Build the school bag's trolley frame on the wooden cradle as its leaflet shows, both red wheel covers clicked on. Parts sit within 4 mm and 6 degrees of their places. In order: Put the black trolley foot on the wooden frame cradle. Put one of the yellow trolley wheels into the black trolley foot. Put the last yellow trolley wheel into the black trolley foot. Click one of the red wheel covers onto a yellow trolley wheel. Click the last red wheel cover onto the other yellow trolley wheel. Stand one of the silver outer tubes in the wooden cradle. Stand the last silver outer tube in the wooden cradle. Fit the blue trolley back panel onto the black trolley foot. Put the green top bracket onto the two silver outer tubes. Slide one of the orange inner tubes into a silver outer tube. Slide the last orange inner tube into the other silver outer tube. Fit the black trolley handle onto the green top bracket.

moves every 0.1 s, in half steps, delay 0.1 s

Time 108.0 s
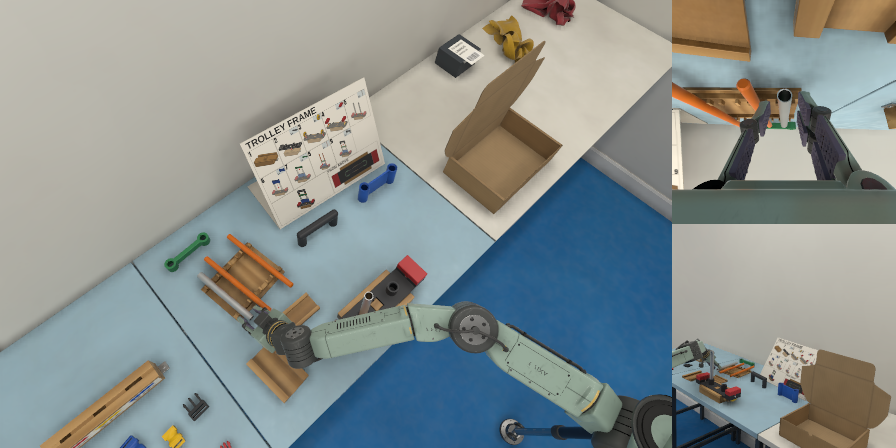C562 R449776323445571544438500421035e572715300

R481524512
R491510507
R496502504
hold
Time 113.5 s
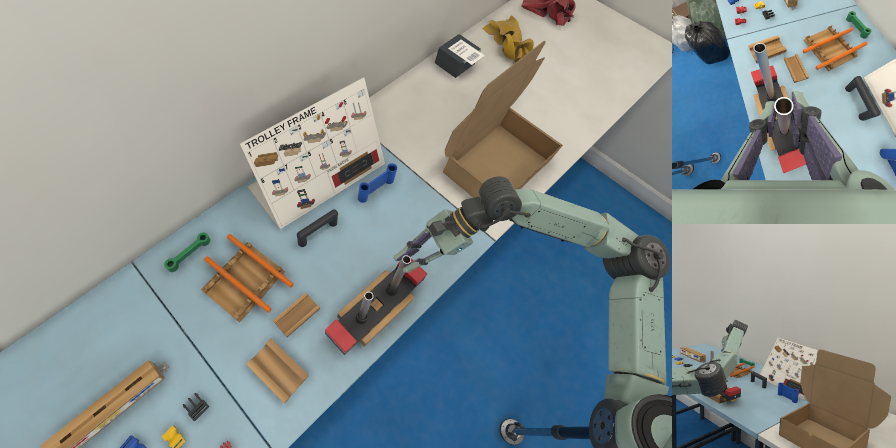C562 R546723341435571473462501593019e669708338

R500512500
R500512500
R500510500
R500510500
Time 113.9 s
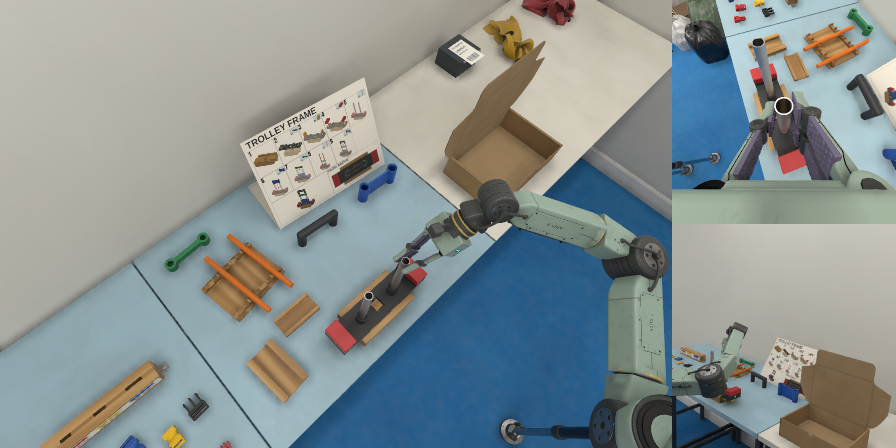C562 R546725341435571473462501593019e670710338

R500510500
R500510500
R500510500
R500512500
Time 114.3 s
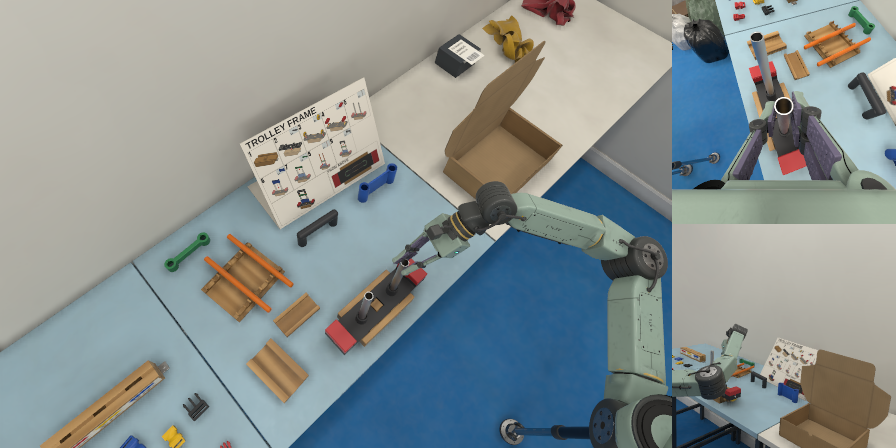C562 R546727341435571473462501592019e670711338

R502512500
R502510500
R500506500
R500506500
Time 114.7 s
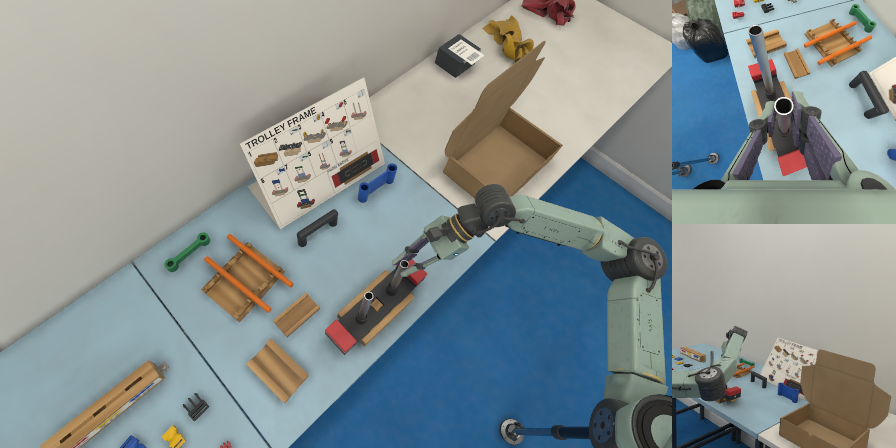C562 R546729341434570473462501593019e670712338

R500500500
hold
hold
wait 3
R500500500500500500516
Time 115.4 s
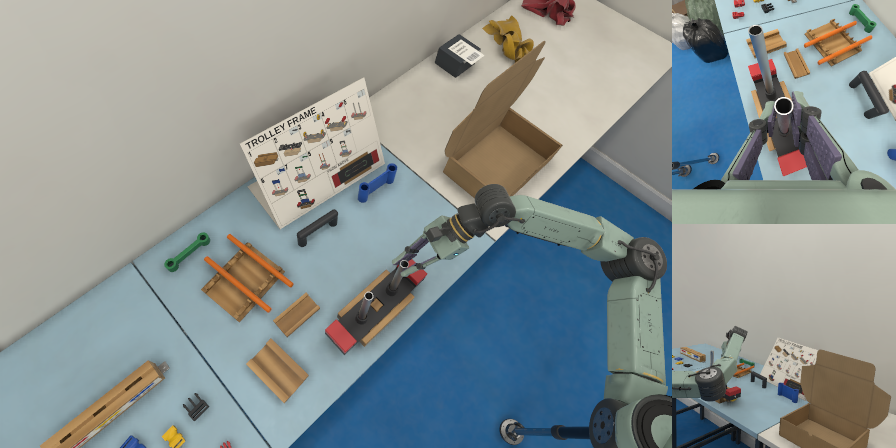C562 R546729341434570473462501593019e670712338

R498502500500500498500
hold
hold
R500498500
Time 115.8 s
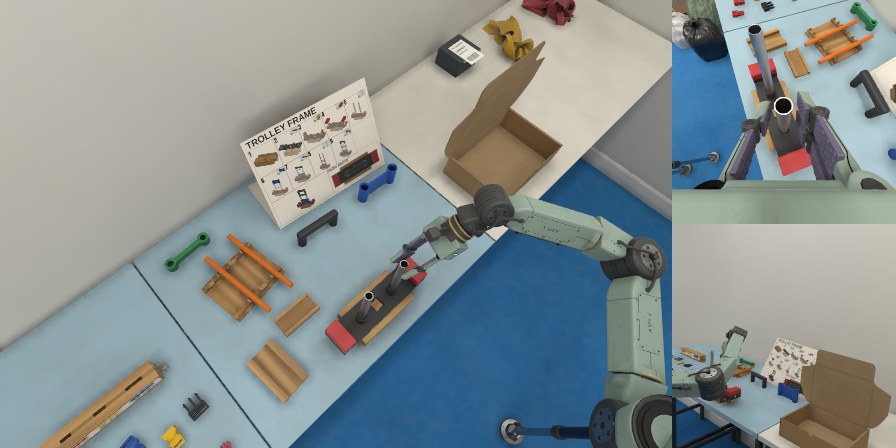C562 R546729341435571473462501593035e670711338

hold
hold
R502498500
R506490501
R515480505
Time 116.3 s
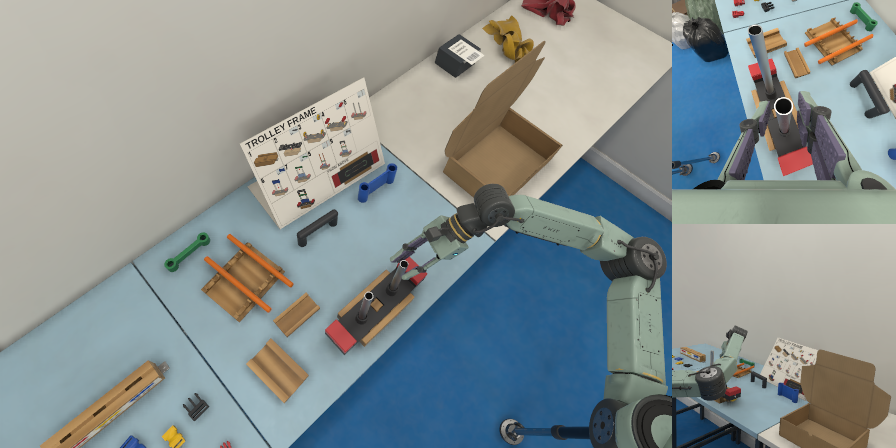C562 R546729341435571473462501593035e670711338

R527460511500500502500
R538446520500504502500
R540460536500520504500
R535490553498540504521
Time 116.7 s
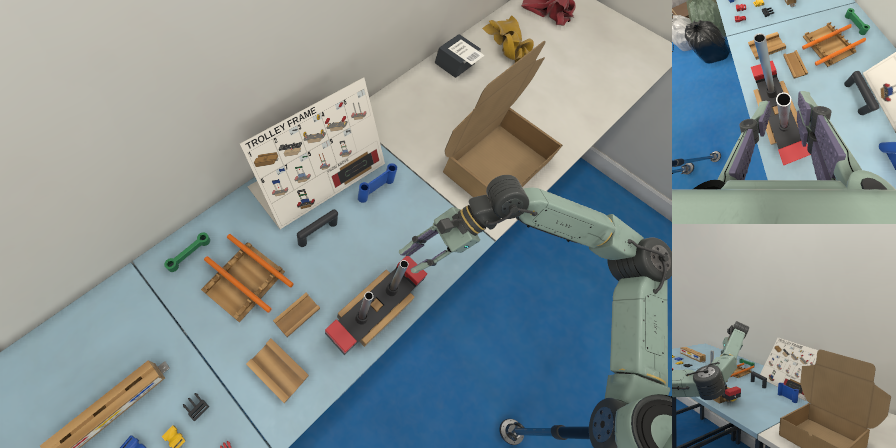C562 R552720345433570475465500594035e676708336

R528516562499556506500
R524528566499564508500
R522530558501560508500
R519528550501554508500
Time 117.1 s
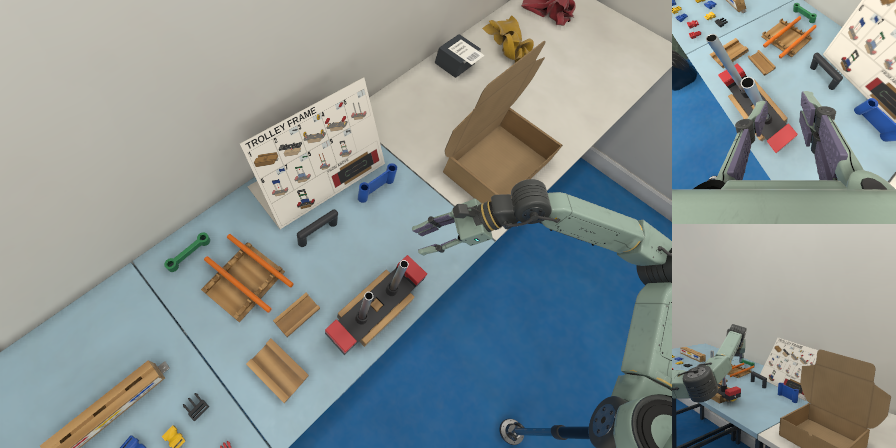C562 R559723358426567505507501600050e689702329

R513518531501538506500
R510510515500522504500
R505504506
hold
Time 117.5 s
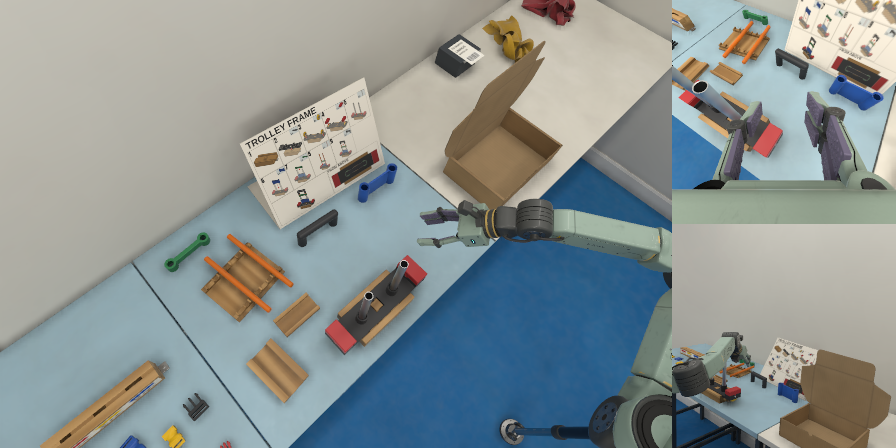C562 R561727364426564523530501595056e693697325

hold
B503501500
B510505500
B521511500
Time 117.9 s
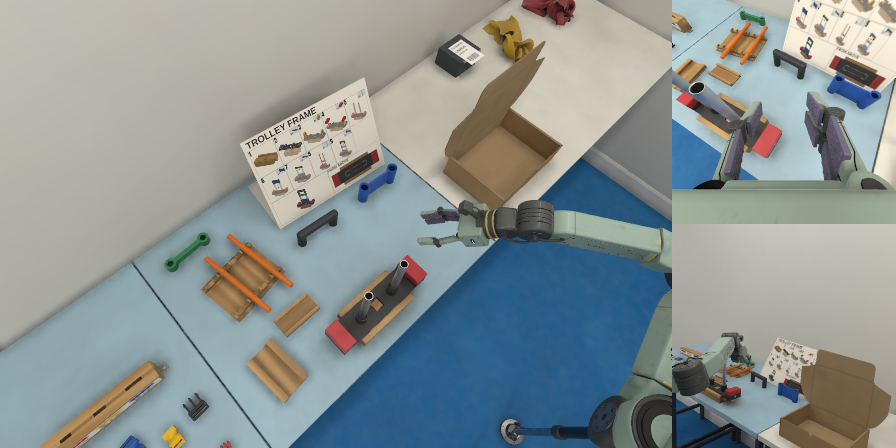C562 R560726365426563523530501595056e691697326

B532516500
B541520501
B549524501
B554527500
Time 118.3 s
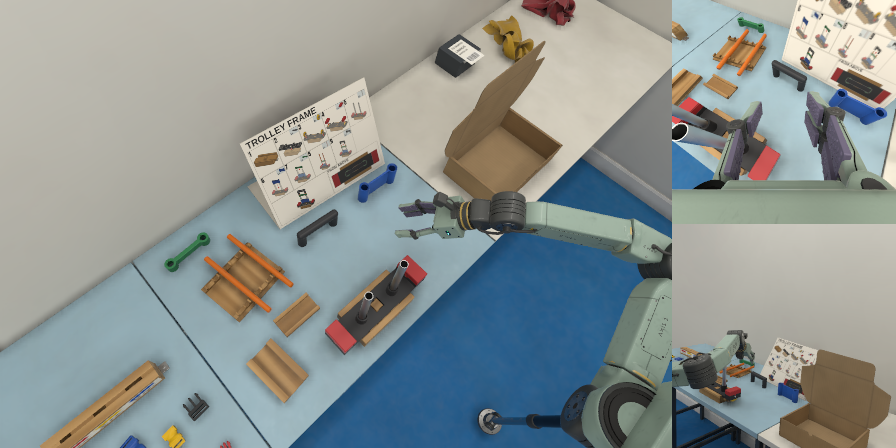C562 R542727371426564523530501595056e673697333

B556528500
B558528501
B556527501
B552526500
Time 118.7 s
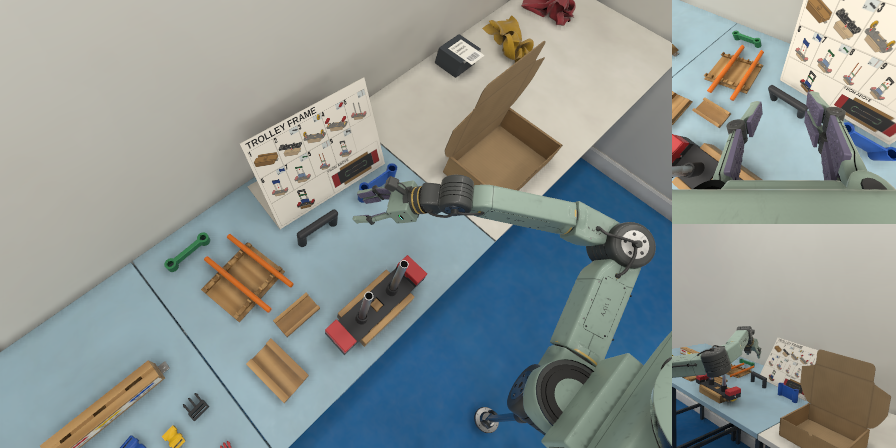C562 R515727381426564522530501595056e647697343

B545523500
B538519500
B528513501
B518509500
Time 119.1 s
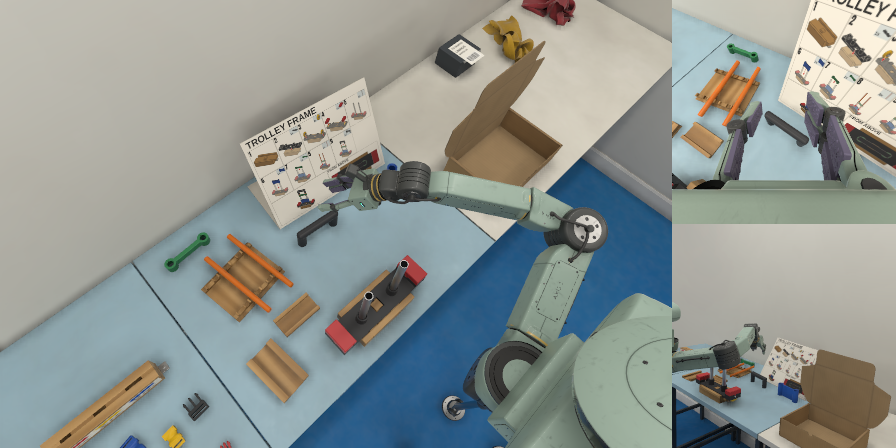C562 R497727388426564522530501595056e629697350

hold
hold
hold
hold
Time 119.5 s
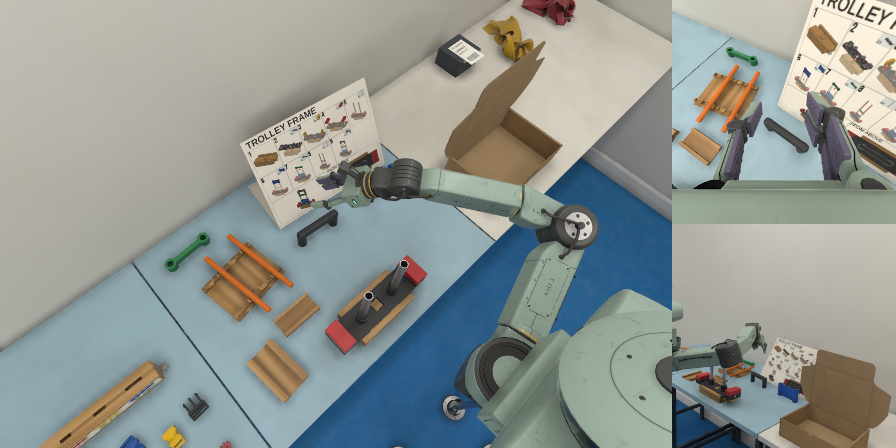C562 R496727389426564523530501595056e628697350

hold
hold
hold
hold
R505506510500512500500
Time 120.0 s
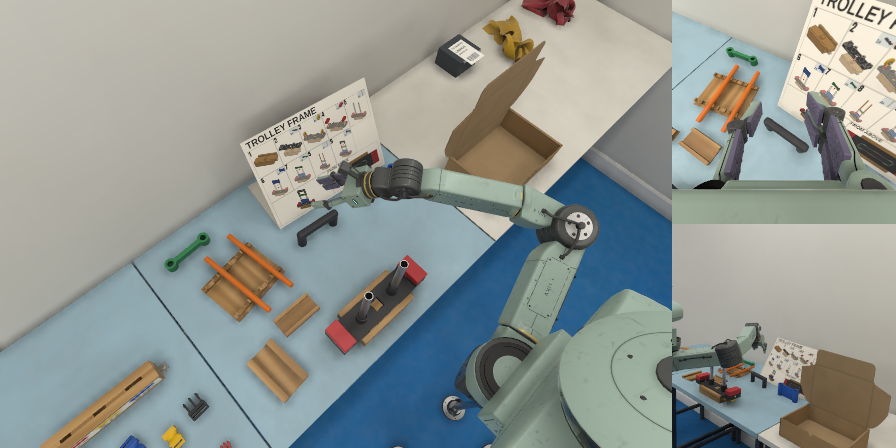C562 R496727389426564523530501595056e628697350

R512512521502528502500e506464483
R523520532502546504500e505486491
R532528539502560504500e501518506
R538532544504570504500e489514513
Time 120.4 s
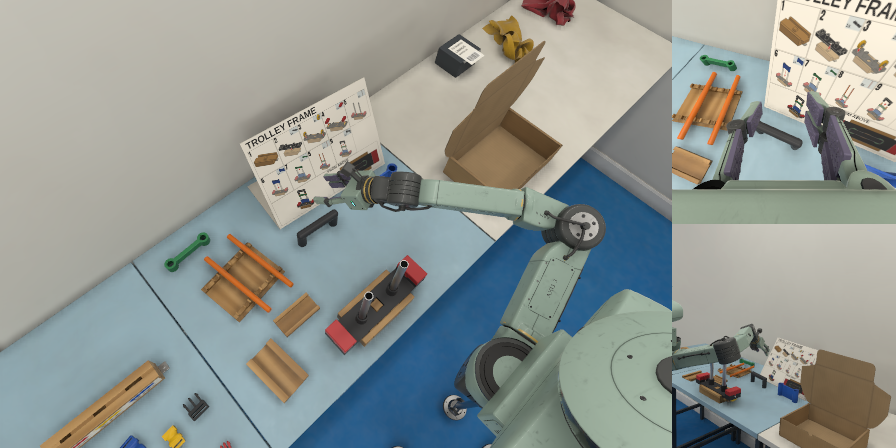C562 R501731395436562546558501581056e628695349

R542530542506574503500e470502519
R546530540506578503500e452492525
R548534538506578503500e436490528
R552540537506578501500e423494532
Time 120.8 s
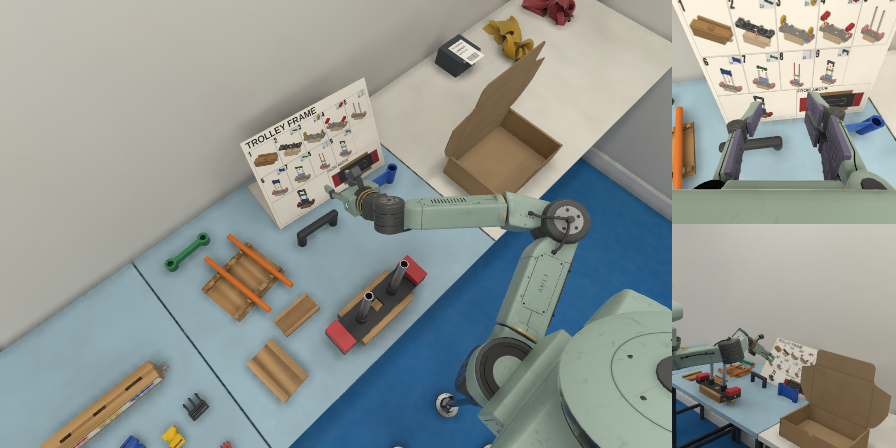C562 R510738404469558575593501538056e619694354

R551544533506578499500
R551556533504576498500
R549570533504572498500e409522531
R541570530502558498500e426524523
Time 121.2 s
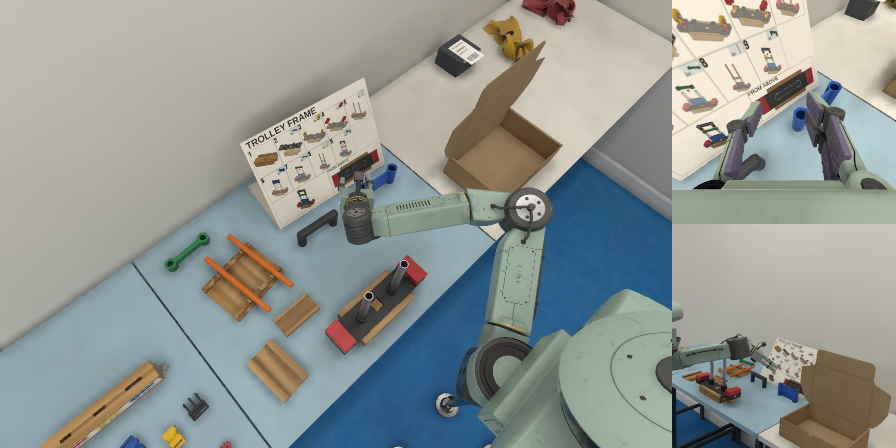C562 R521750411513555582599501484056e602697361

R528562521502538498500e449530517
R517544512500522498500
R507522505500510498500
R502508502
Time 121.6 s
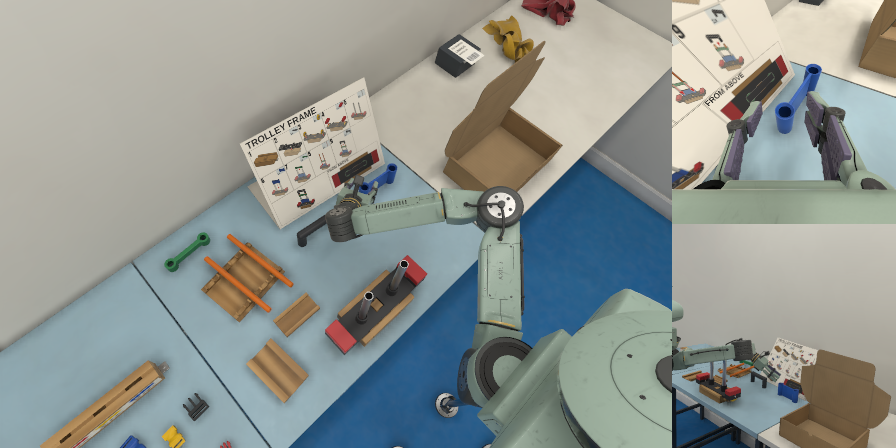C562 R525760415529554579594500465056e595702364

hold
hold
hold
hold
R502514504
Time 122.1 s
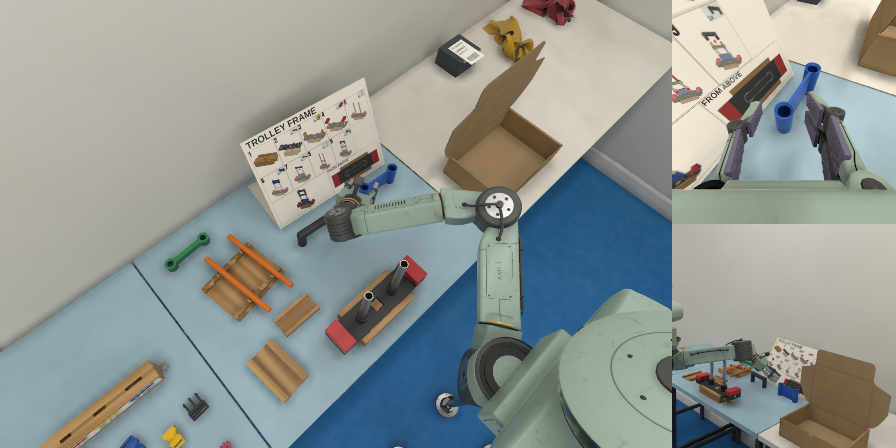C562 R526760415530554579594500465056e595703364

R505530508
R505548514
R506558518
R508556517
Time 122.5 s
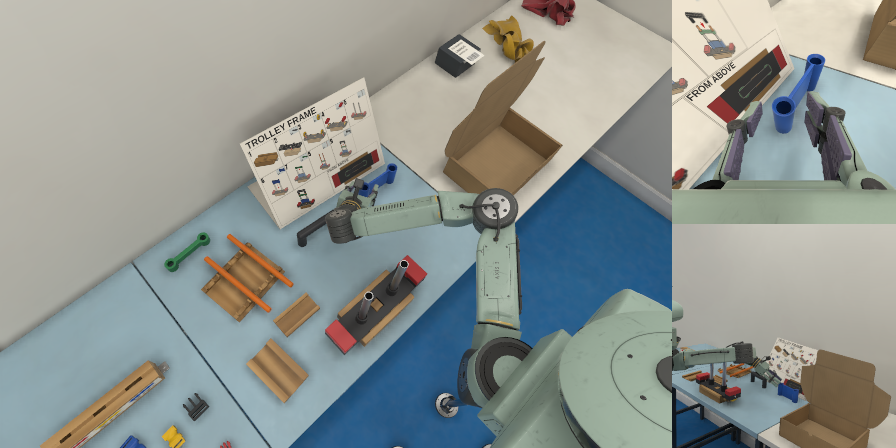C562 R527769418530554578594500465056e594708365

R508550515
R505532510
R502516504
R500504502
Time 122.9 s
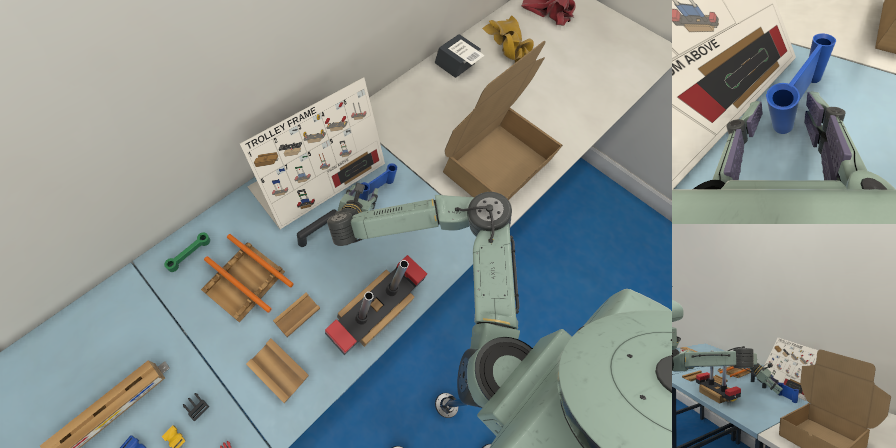C562 R528777420530554579594500465056e594712365

hold
hold
R500500500500502500464
hold
hold
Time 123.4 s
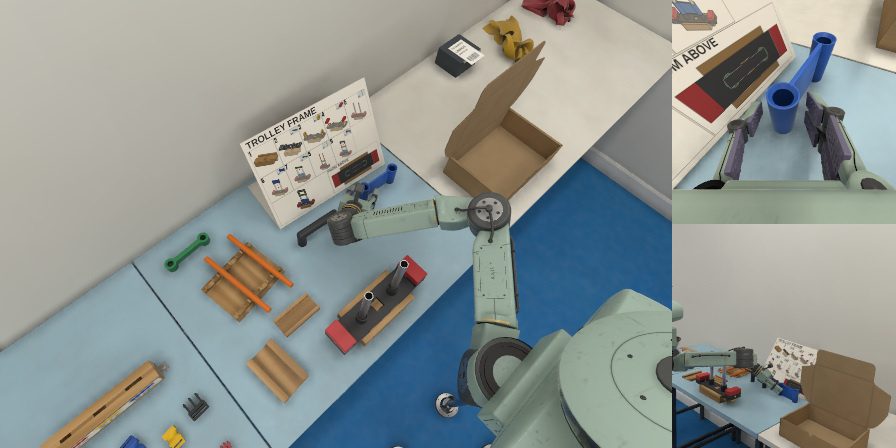C562 R528777420530554578593500464049e594712365

hold
hold
hold
hold
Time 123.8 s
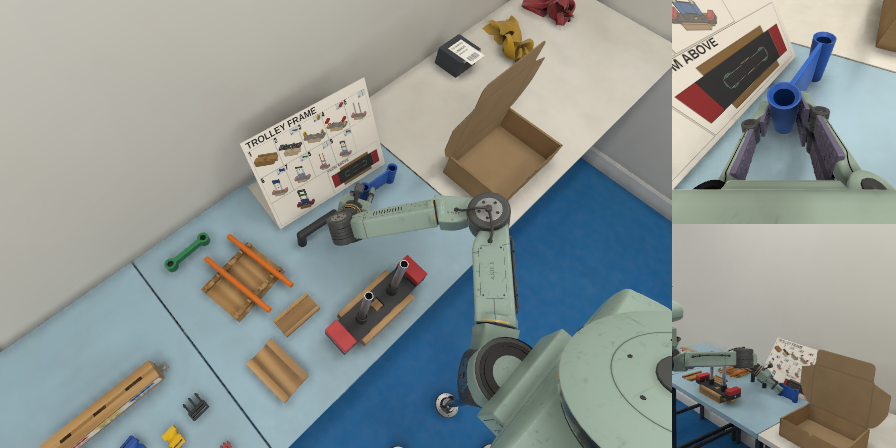C562 R528777420530554578593500464032e594712365

hold
hold
hold
hold
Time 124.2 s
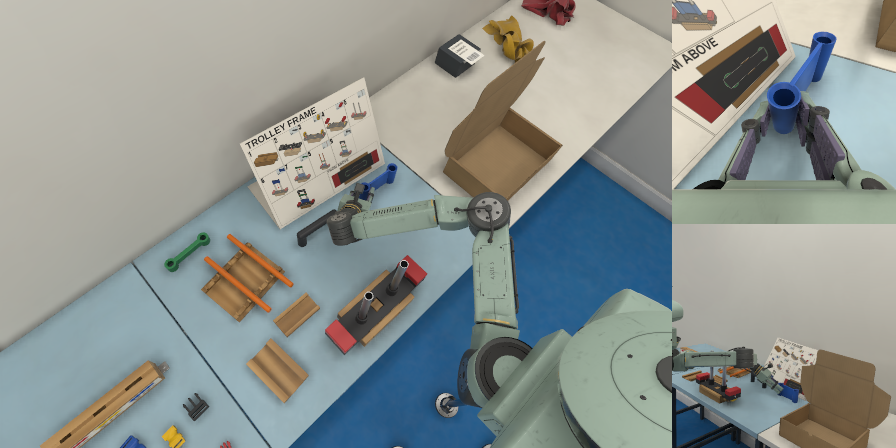C562 R528777420530554578593500464032e594712365

hold
R500480500
R502454502
R509420505
R515398509500500500500
